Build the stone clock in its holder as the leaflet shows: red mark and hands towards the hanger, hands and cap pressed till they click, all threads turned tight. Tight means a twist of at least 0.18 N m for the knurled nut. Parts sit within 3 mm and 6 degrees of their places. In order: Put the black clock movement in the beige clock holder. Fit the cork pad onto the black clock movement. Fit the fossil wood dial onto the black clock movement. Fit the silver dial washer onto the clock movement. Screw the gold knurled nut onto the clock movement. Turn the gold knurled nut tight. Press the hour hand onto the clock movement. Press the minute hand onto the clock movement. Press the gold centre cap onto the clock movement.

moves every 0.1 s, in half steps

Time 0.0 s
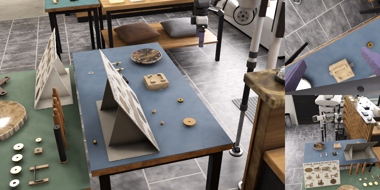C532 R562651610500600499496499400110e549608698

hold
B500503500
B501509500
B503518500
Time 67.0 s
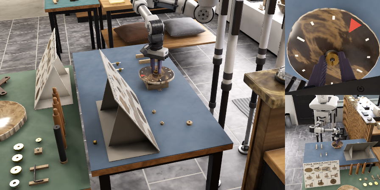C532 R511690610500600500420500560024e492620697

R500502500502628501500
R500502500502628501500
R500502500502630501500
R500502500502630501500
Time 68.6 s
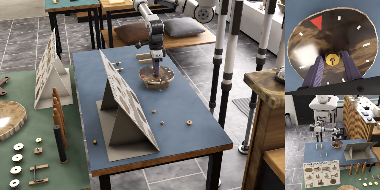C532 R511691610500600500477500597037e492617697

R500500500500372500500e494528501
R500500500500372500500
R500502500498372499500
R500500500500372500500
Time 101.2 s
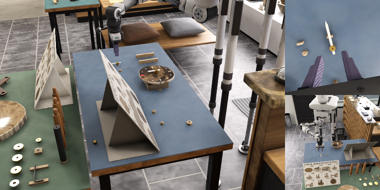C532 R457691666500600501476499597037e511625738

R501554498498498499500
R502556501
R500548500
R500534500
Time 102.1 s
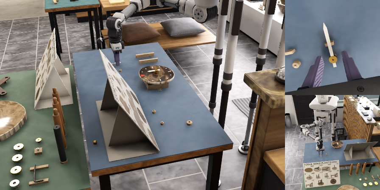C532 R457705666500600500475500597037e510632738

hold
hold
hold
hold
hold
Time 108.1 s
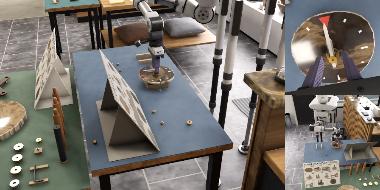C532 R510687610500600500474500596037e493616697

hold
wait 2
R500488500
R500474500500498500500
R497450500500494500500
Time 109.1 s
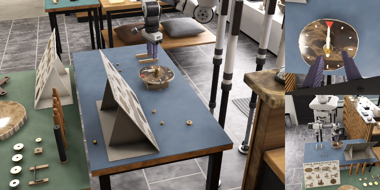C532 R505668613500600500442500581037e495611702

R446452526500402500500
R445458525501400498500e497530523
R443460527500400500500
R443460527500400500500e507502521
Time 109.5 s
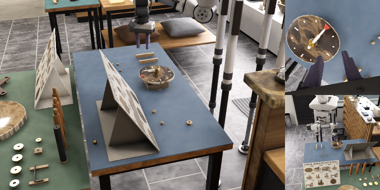C532 R494660618500600500403500526037e495616707

R445460528500400500500e511486519
R446458526500400500500e512478514
R446460526500400500500e510480513
R445460525500400500500e511478512
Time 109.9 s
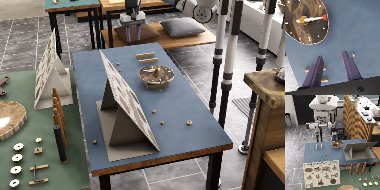C532 R484652623500600500406500467037e497612710

R443458527500400500500e511476509
R445458525500400500500e506488505
R446458526500400500500e506484502
R449462526500404500500e506484499
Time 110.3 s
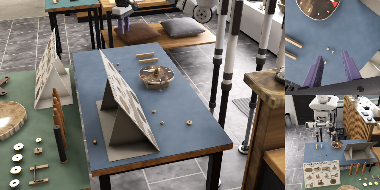C532 R472643629500600500456500410037e499609711

R451464523500412500500e504488498
R462472519500430500500
R472480513500450500500e501492496
R484488508502470501500e509480502
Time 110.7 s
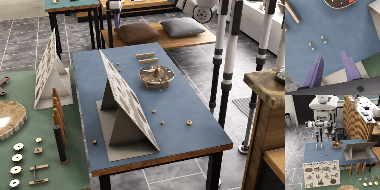C532 R465638632501600500496500400037e499608711

R492494504502484501500e508478499
Re506488502
hold
R500500500
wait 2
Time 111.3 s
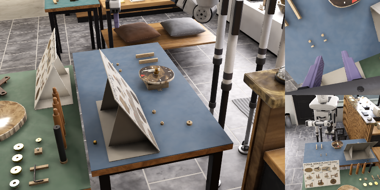C532 R464637633500600501503501400037e500604711

R500494500
R500482500e502482501
R500466500e502466501
R500456500e500456503
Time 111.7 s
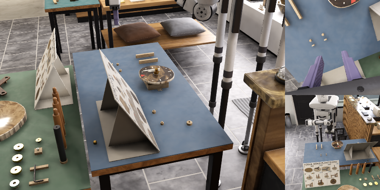C532 R464632633500600500503500400037e501601711

R500458500e499458502
R500470500e499470502
Re500488503
R500500500
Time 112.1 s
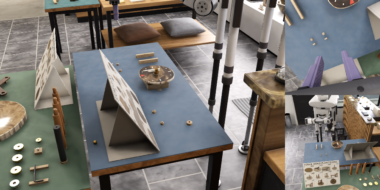C532 R464628633500600500503500400037e500595711

hold
hold
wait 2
B501503502
B503508504
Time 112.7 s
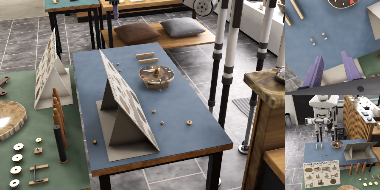C532 R464628632500600500503500400037e500595710

B505514507
B506520509
B507524511
B508529513
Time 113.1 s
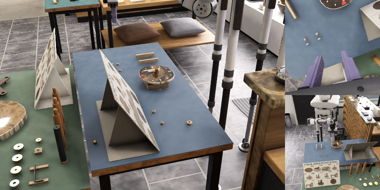C532 R463628623500600500505500400037e497595700

B510532515
B511536518
B512539519
B513543520
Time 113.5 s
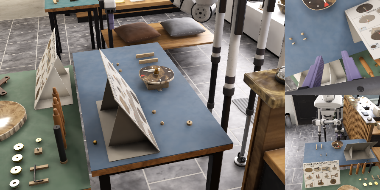C532 R461628602500600500509500400037e492595680

B514545521
B514546522
B514547523
B514547522
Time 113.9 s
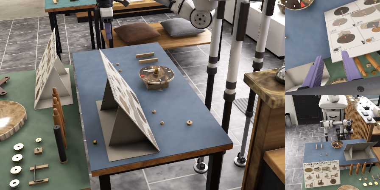C532 R460628570500600501516501401037e486595652

B514547522
B514546522
B514545522
B513543521
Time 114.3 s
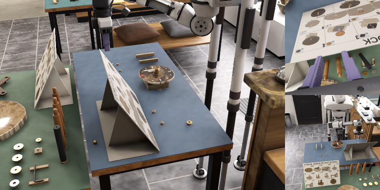C532 R462628541500600501522501402037e482595625

B512541519
B511538518
B510534516
B509530515
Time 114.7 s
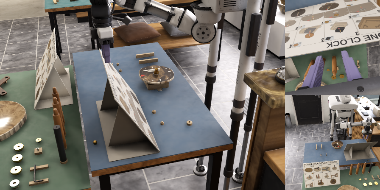C532 R464628519500600501527501404037e480595601

B508525512
B507521510
B505516507
B504511505
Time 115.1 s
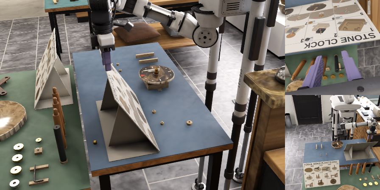C532 R466628503500600501530501405037e480595588

hold
hold
hold
hold
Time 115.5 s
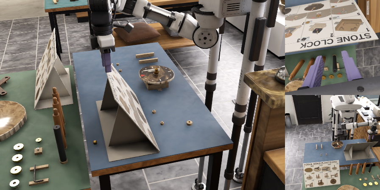C532 R466628501500600501530501405037e479595586

hold
hold
hold
R491504498501500498500
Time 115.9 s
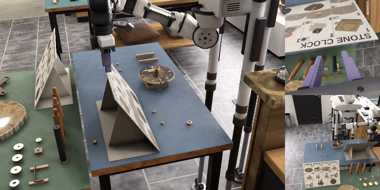C532 R466628501500600501530501405037e479595586

R478512495501500496500
R459522493502500491500
R443532491504500488500
R435538489504502485500
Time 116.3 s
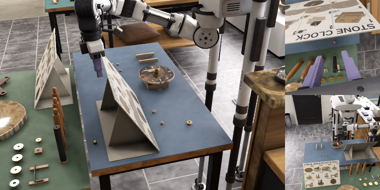C532 R457632499507600503530501405037e478598582

R436546487504502485500e493518461
R443552488503500487500e497510465
R453556491504500488500e496516466
R465562493504500488500e494530469
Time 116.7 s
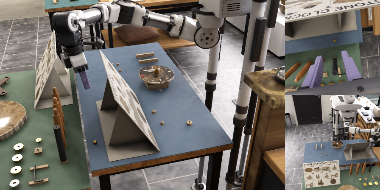C532 R447643498517598505530500404037e477602574

R474568495503500490500e493528477
R481572495502500491500e495520481
R487568497503500492500e497522488
R492566497502500494500e495530491
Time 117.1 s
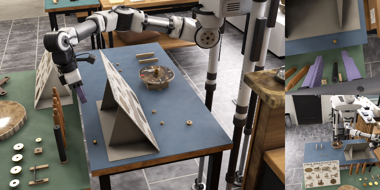C532 R443657497523597508530500405037e475607570

R496566499501500496500e492534494
R497566500500500497500
R500564500501500498500
R500558500501500498500
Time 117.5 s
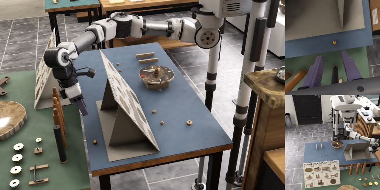C532 R443670496525596508530500405037e474614570

R501550498500500497500
R500534500
R500518500
hold
